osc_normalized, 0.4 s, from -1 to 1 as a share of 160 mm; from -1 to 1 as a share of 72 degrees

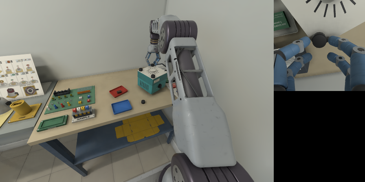R 1018 -213 169, 0 0 -100, 19 98 0, 33, tips 19 -24 147, 18 24 147, -18 24 146, -18 -23 146. Base. Head -19 39. Camera 320 162 503, 74 -26 -63, -33 -94 0

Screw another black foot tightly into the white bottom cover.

[-0.001, 0.030, 0.005, 0.001, 0.002, 0.230, 0.48, 0.000, 0.000, 0.000, 0.000, 0.000, 0.000, 0.000, 0.000, 0.000, 0.000, 0.000, 0.000, 0.000, 0.000, 0.000, 0.000, 0.000]
